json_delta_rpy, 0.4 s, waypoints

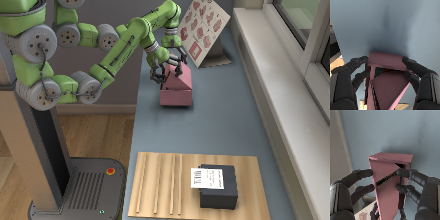R 473 121 883, 48 2 -88, -88 -3 -48, 46, tips 18 -31 132, 18 31 131, -18 31 131, -18 -31 131. L 474 309 826, 4 -25 -97, 99 17 0, 75, tips 18 45 147, 18 -46 146, -18 -44 148, -18 56 146. Base. Camera 492 -992 1623, -3 77 -64, 100 4 0

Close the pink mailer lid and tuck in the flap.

{"right": {"position": {"x": 0.3, "y": 3.5, "z": -1.3}, "rotation": {"roll": -0.3, "pitch": 0.1, "yaw": 0.9}, "grip": 0.38, "thumb": {"thumb_x": -0.5, "thumb_y": -1.4, "thumb_z": 1.3}, "index": {"index_x": 0.0, "index_y": 0.2, "index_z": -0.5}, "middle": {"middle_x": 0.0, "middle_y": -0.9, "middle_z": -0.9}, "ring": {"ring_x": 0.0, "ring_y": 0.0, "ring_z": -0.1}}, "left": {"position": {"x": -2.0, "y": -3.0, "z": -5.4}, "rotation": {"roll": -0.2, "pitch": 0.8, "yaw": -1.6}, "thumb": {"thumb_x": 0.1, "thumb_y": 0.2, "thumb_z": -0.6}, "index": {"index_x": 0.0, "index_y": 0.2, "index_z": 0.1}, "middle": {"middle_x": 0.0, "middle_y": -2.0, "middle_z": -1.0}, "ring": {"ring_x": 0.0, "ring_y": -26.2, "ring_z": -0.9}}, "base": {"forward": -0.3, "left": -0.3, "turn_left": 0.0}}
